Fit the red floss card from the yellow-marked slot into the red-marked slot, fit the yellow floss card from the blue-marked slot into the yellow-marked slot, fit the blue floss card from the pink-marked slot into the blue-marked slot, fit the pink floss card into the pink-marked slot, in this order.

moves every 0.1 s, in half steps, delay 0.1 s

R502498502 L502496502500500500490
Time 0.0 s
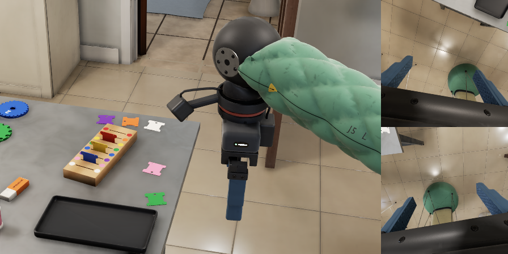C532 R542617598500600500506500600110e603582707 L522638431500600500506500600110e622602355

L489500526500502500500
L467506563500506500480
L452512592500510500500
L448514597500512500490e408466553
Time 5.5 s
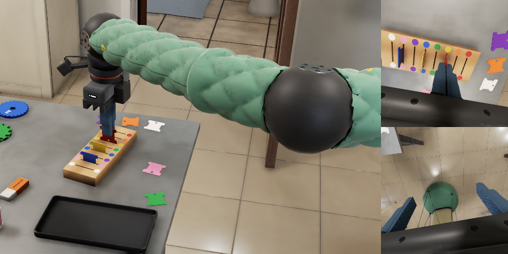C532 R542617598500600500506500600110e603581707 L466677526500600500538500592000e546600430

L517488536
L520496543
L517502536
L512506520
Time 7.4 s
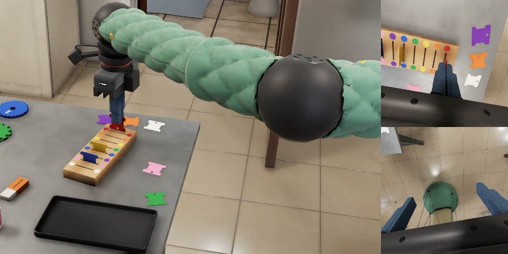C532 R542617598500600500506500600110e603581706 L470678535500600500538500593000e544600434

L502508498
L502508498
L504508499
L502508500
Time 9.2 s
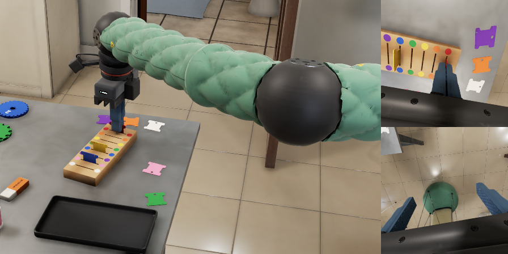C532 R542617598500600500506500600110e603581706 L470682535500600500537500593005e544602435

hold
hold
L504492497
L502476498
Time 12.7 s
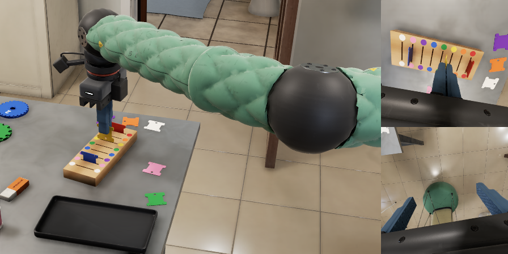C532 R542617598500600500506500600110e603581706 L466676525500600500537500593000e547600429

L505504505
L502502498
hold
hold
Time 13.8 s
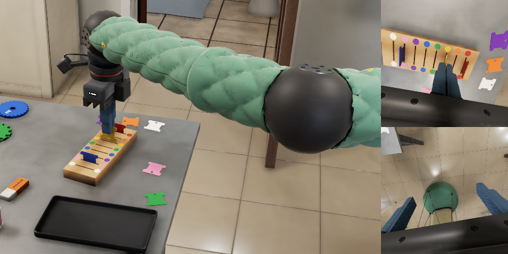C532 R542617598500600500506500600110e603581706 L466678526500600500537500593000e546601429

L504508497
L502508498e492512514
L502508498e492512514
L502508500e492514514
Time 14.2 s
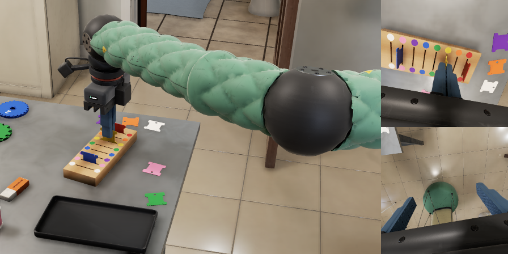C532 R542617598500600500506500600110e603581706 L466680526499600500537500593000e546601429

L504508497e492512514
L502508498
hold
hold
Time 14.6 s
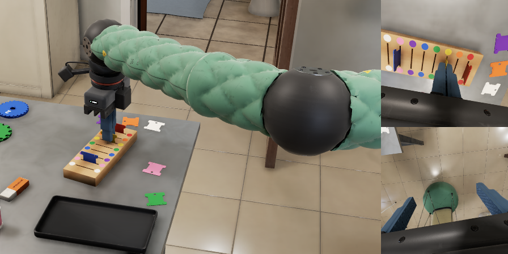C532 R542617598500600500506500600110e603581706 L466682526500600500537500593000e546602429

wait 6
L502498500500500500516
hold
hold
hold
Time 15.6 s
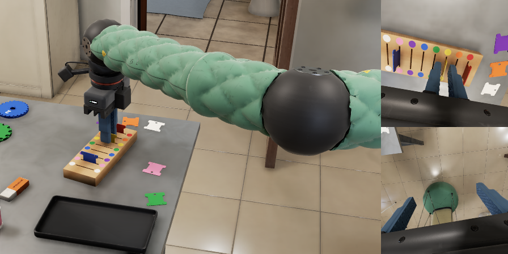C532 R542617598500600500506500600110e603581706 L466682526500600500537500593016e546602430

L504486497
L504470497
L498460490
L492468477
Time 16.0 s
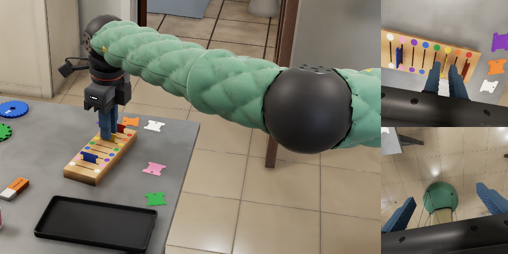C532 R542617598500600500506500600110e603581706 L466678526500600500537500593016e546600429

L487480460
L479490441e505508485
L475496429e505512483
L476502435e503518485
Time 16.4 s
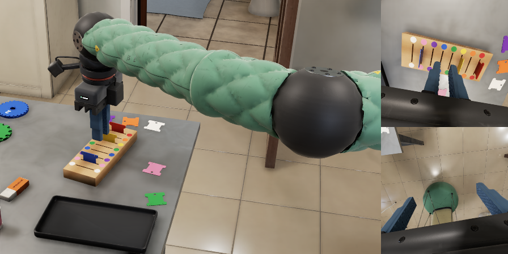C532 R542617598500600500506500600110e603581706 L462675515500600500537500593016e549600424

L483514448e501520492
L490522469
L496524487
L499522494500500500500
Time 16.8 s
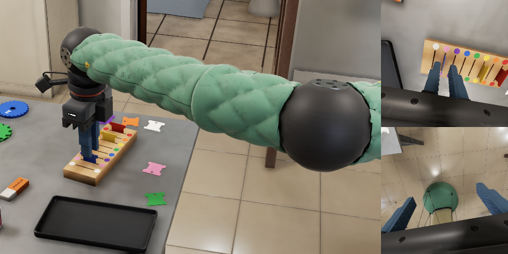C532 R542617598500600500506500600110e603581707 L459680508500600500538500593016e550602421

L502514498
hold
hold
hold
L502498500
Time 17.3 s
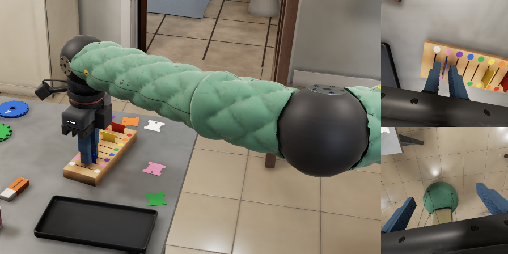C532 R542617598500600500506500600110e603581706 L459682507500600500538500593016e550604421

hold
hold
hold
L502498500500500500484
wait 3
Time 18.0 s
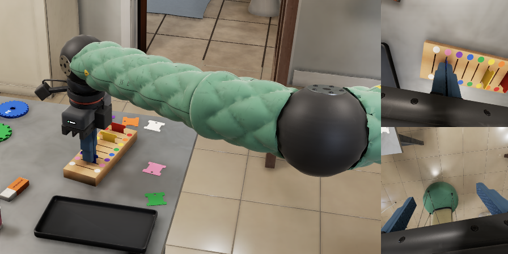C532 R542617598500600500506500600110e603581707 L459682508500600500538500593000e549604421

L502490498
L502478498
L502470500
L504470499
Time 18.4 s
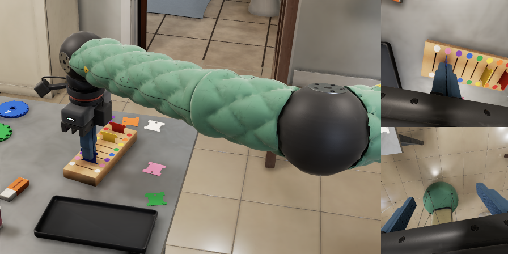C532 R542617598500600500506500600110e603581707 L459679508500600500538500593000e550603421

L506474509
L513480526e489494526
L517490540
R502498500 L520498541
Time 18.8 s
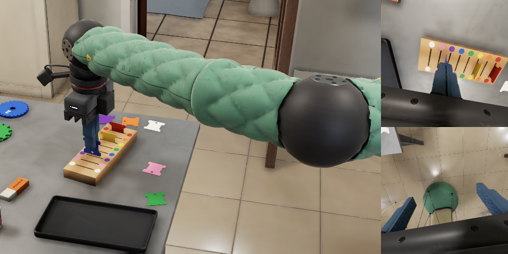C532 R542617598500600500506500600110e603581706 L460675513500600500538500593000e549600423

L516506532
L509508515
hold
L504500497
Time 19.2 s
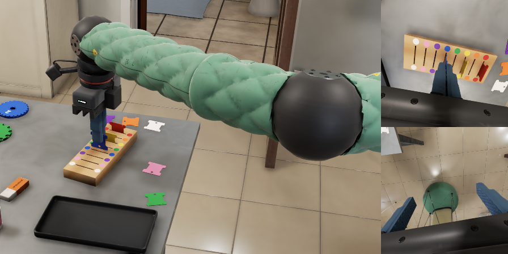C532 R542617598500600500506500600110e603582707 L462677517500600500538500593000e548601425

hold
hold
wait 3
L501496496
hold
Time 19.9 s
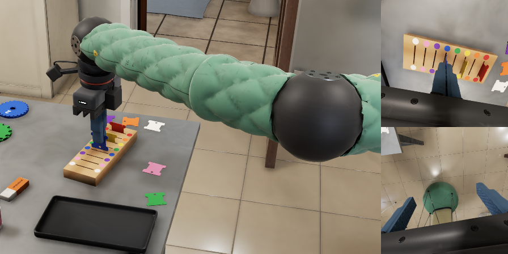C532 R542617598500600500506500600110e603582707 L462677517500600500538500593000e548601425

hold
hold
L502498498
L502500498
L502504498
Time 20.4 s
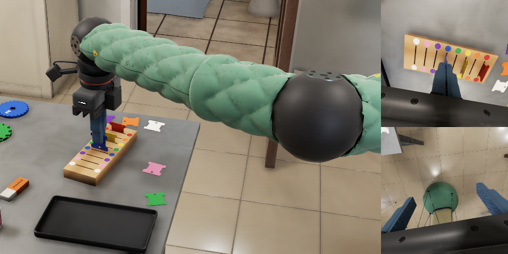C532 R542617598500600500506500600110e603582707 L462677517500600500538500593000e548601425

L502506498
L502508500
L502508500
L502510500
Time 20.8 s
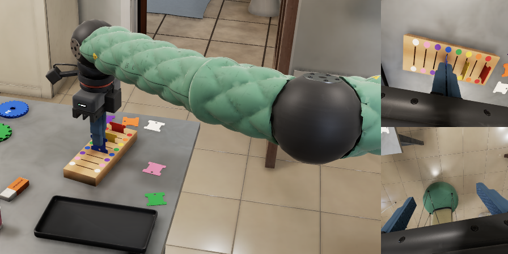C532 R542617598500600500506500600110e603581707 L462678517500600500538500593000e548602425

L502498498
hold
hold
hold
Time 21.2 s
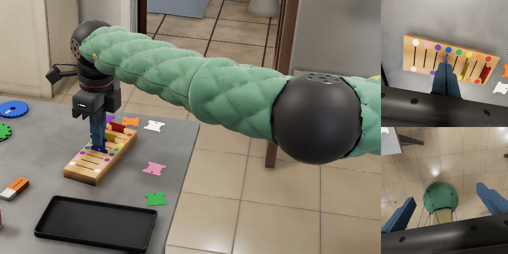C532 R542617598500600500506500600110e603582707 L462678517500600500538500593000e548602425

hold
hold
L504496499
L504494499502500502500
L502496500
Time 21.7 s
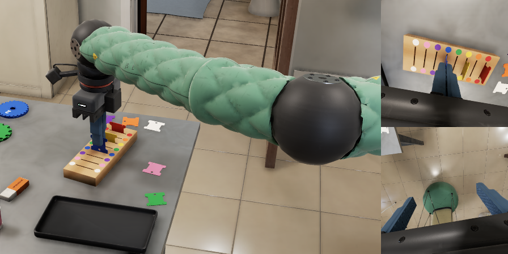C532 R542617598500600500506500600110e603582707 L462678517500600500538500593000e548602424

L502500498
L502506500
L502508500
L502508498
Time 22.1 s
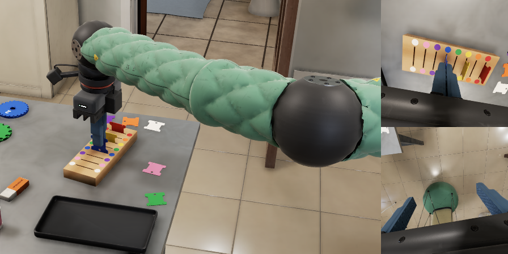C532 R542617598500600500506500600110e603582707 L462679517499600501538500593000e548603424

L502506498
L502508498
L502508500
L504506497
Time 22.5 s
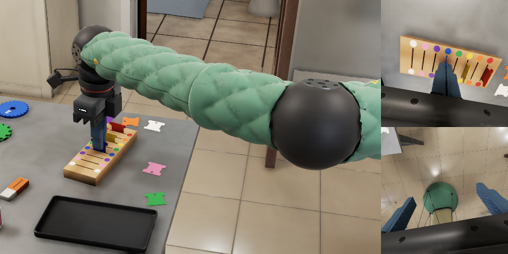C532 R542617598500600500506500600110e603582707 L462682517499600501538499593000e548604424

hold
hold
hold
L502500498500500500516
hold
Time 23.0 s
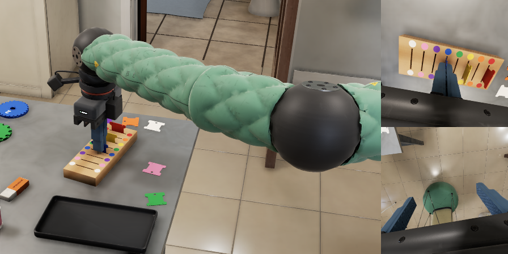C532 R542617598500600500506500600110e603582707 L463682517499600501538500593000e548604424

hold
L502496500
L502484500
L502464500
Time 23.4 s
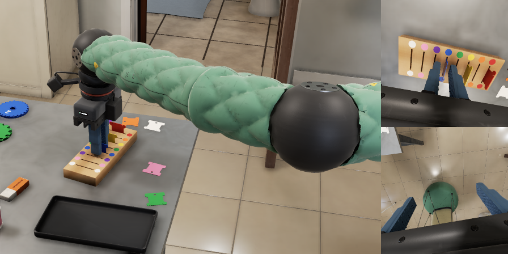C532 R542617598500600500506500600110e603582707 L462682517499600501538500593016e548604424

L515454495500500500511e501484504
L545462488e513480481
L570478481500498500511
L584490479
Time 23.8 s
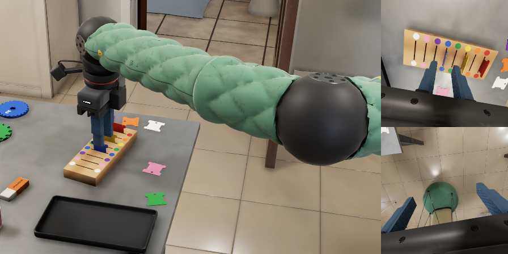C532 R542617598500600500506500600110e603582707 L468675515499600501537500593036e552599418

L586500479500498498508
L580512480500498498500e520504464
L568528484500498498500
L551544489
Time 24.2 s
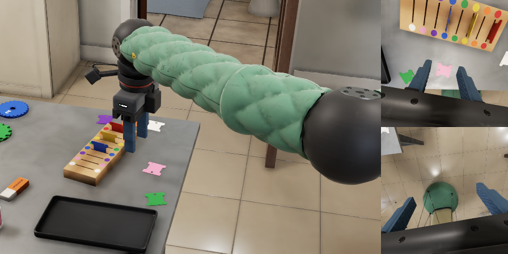C532 R542617598500600500506500600110e603582707 L485676511499600500536500593046e558599408

L531544492500498498500
L513522496
hold
hold
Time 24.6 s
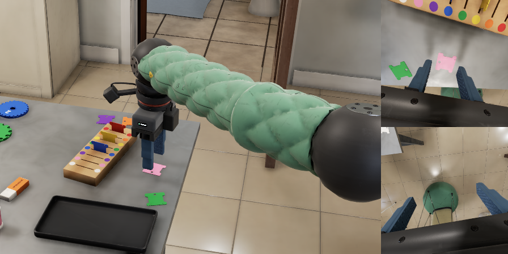C532 R541617598500600500506500600110e603582707 L490684510500600500535500594046e558602406

hold
hold
L502498502
hold
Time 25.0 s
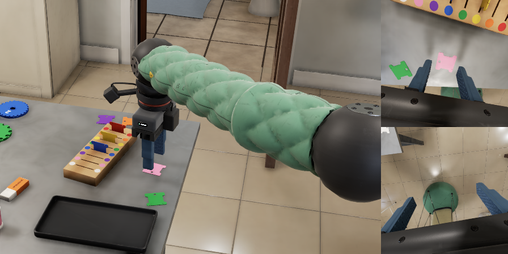C532 R542617598500600500506500600110e603582707 L490683510500600500535500594046e558602406

L502498502
hold
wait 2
L502510502
L502524502
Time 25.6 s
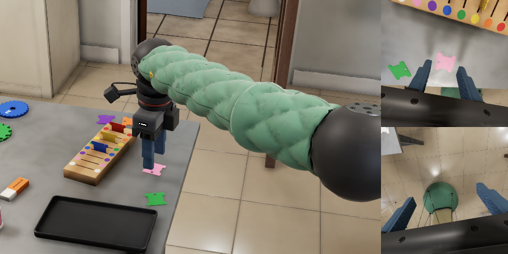C532 R542617598500600500506500600110e603582707 L490684511500600500535500594046e558602407

L504526501500502500500e490514512
L502518500
L502508500
L502506498
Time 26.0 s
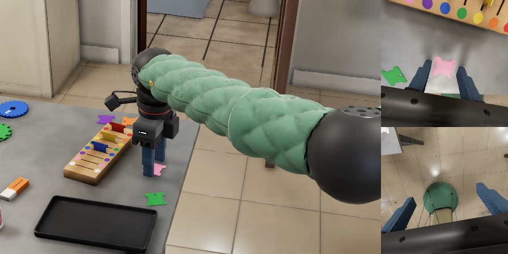C532 R542617598500600500506500600110e603582707 L491689511500600500536500593046e557603407

hold
hold
hold
L502500498500500500493
hold
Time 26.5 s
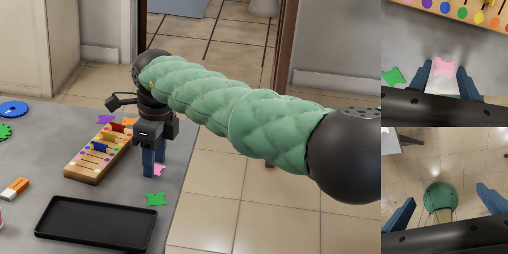C532 R542617598500600500506500600110e603582707 L491689511500600500536500593046e557604407

hold
hold
L502500500500500500497
hold
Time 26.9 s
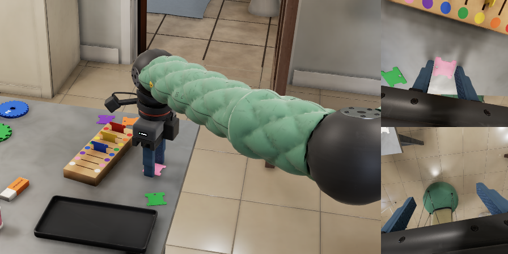C532 R542617598500600500506500600110e603582706 L491689511500600500536500593036e557604407

hold
hold
L502500500500514500500
L502500500500532500500
L502500500500554500500
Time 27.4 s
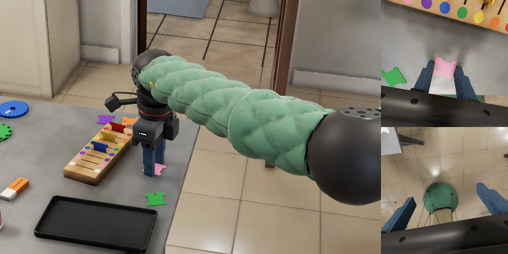C532 R542617598500600500506500600110e603582707 L490689511500600500542500591036e557604407

L502500500500568500500e493512507
L504500497500574500500
L502500500500576500500e493512507
L502500500500576500500
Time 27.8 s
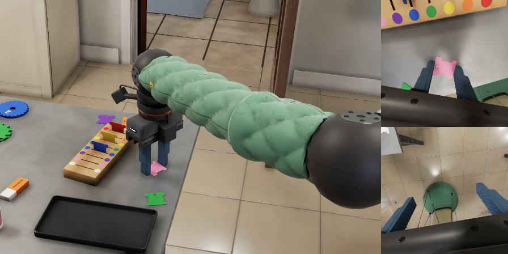C532 R542617598500600500506500600110e603582707 L491689511500600500580500560036e557605407

L502500500500576500500
L502500498500576500500e493512507
L502500500500574500500
L502500502500562500500
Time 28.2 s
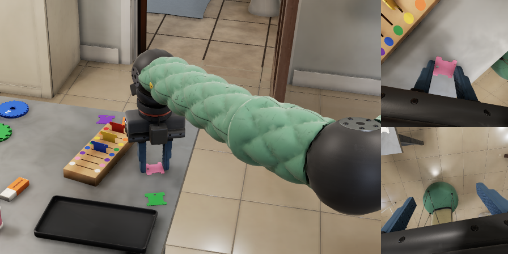C532 R542617598500600500506500600110e603581707 L490689511500600500599500510036e557607407

L504500499500544500500
L508500499502522500500
L514500498500508500500
L520500496500502500497e498502502
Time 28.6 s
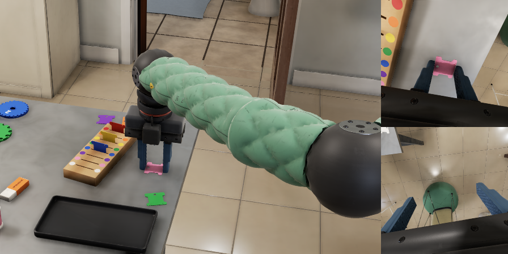C532 R542617598500600500506500600110e603582707 L491689511500600500599500483036e558608406

L524500496500500500490
L523500494500498500490
L523500494
L523500494
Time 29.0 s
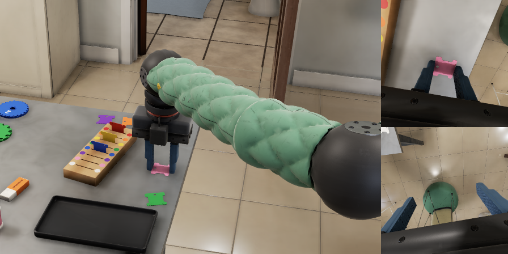C532 R542617598500600500506500600110e603582707 L495689510500600500598500483035e559607403

L520500496
L514500498
hold
hold
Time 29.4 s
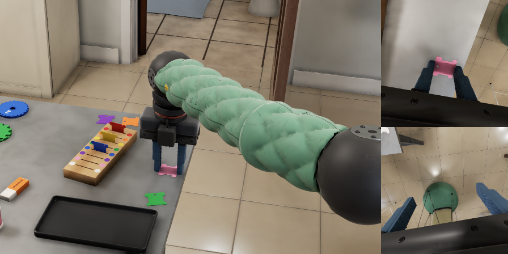C532 R542617598500600500506500600110e603582707 L498689510500600500599500483035e560607402

hold
L506500497500502500500
L511500496
L515500495500502500500
L520500496
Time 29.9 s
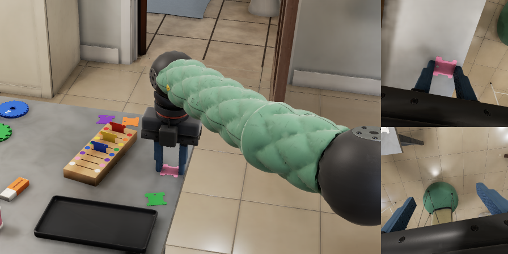C532 R542617598500600500506500600110e603582707 L499689509500600500598500482035e561607401

L522500496
L522500496e500502500
L519500494
L518500497
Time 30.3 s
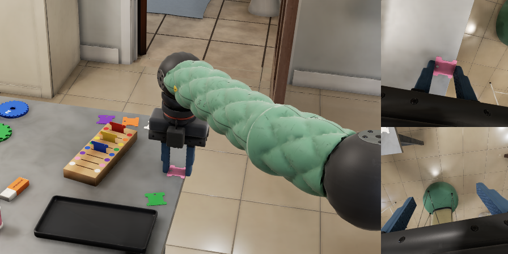C532 R542617598500600500506500600110e603582706 L503689509500600500598500481035e562606399

L512500498
hold
hold
hold
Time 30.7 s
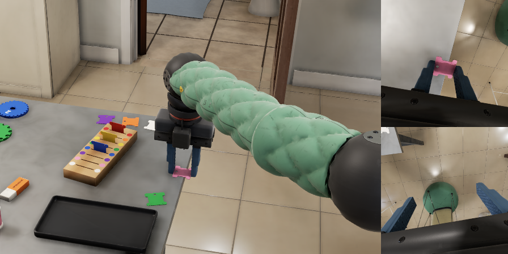C532 R542617598500600500506500600110e603582707 L505689508500600500598500481035e563607399

L502498500
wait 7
L502498500500500500510
L502498500500500500505
hold
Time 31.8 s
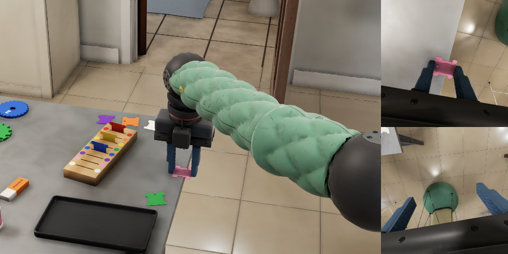C532 R542617598500600500506500600110e603582707 L505689508500600500598500481045e563606399

hold
hold
hold
L502496500500500500514
L502492498
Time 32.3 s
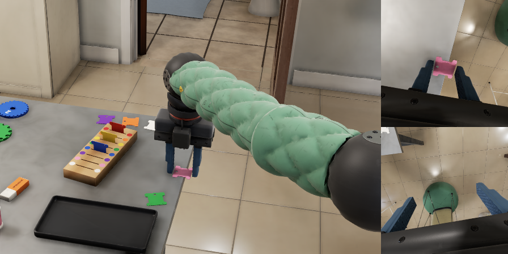C532 R542617598500600500506500600110e603582706 L505689508500600500598500481040e563606399

L500488498500500502516
L502486498501500508500
L502486500503500518500
L504490499506500533500
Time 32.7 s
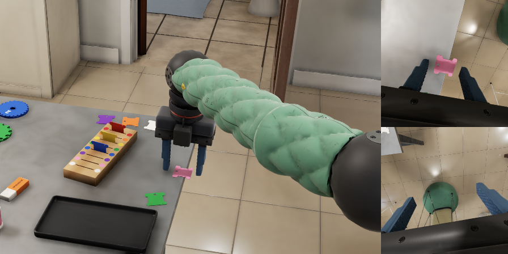C532 R542617598500600500506500600110e603582706 L505687508494600501598506482056e564606397

L506494499509500547497
L506496499512500553500e530514462
L506498499512500553500
L506498499510500553500
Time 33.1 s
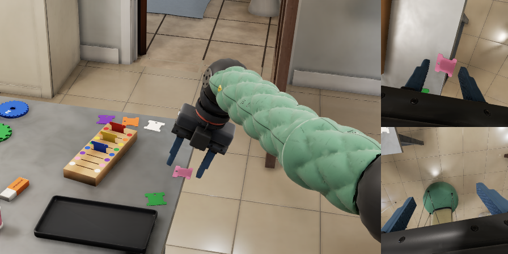C532 R542617598500600500506500600110e603582707 L506687508459591508589542483053e571608389

L506498499510500553495
L504498499510502553500
L506496501510502553497e515552481
L506496501510500555500
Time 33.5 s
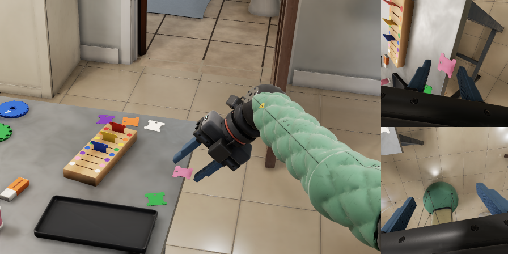C532 R542617598500600500506500600110e603582706 L507687508428568514567573487045e576617383

L506496499512500553500
L504498499510500547500e509560492
L504496499506500535500
L502496502502500522500
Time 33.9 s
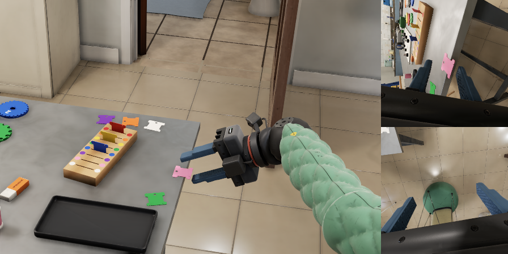C532 R542617598500600500506500600110e603582706 L507686508410541517540591493045e578628380

L502498500501500508497
L500498500500500502497
L502498500
hold
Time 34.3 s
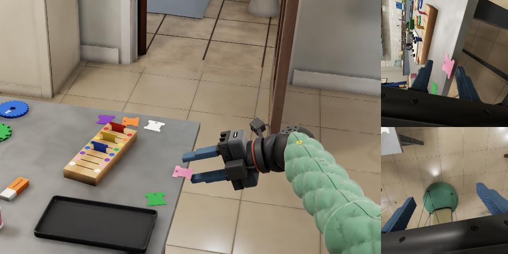C532 R542617598500600500506500600110e603582706 L507686508409538518537593493042e579629380

hold
L500498500
L496498501
L492498501
L494496501
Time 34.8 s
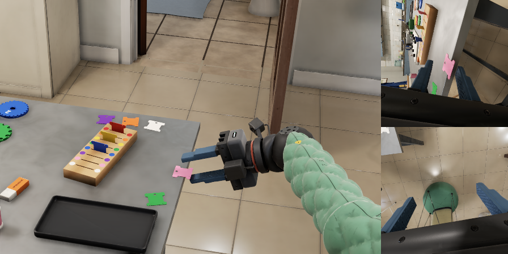C532 R542617598500600500506500600110e603582706 L506686508409538518537593493042e578629380

L498496502500500500460
L500496502500500500460
L502498500500500500460
L502498500500500500468
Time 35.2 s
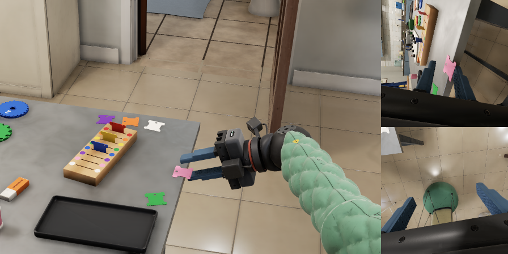C532 R542617598500600500506500600110e603582706 L506686509409538518537593493010e578629380

hold
hold
L500494500
L496474499503494495500
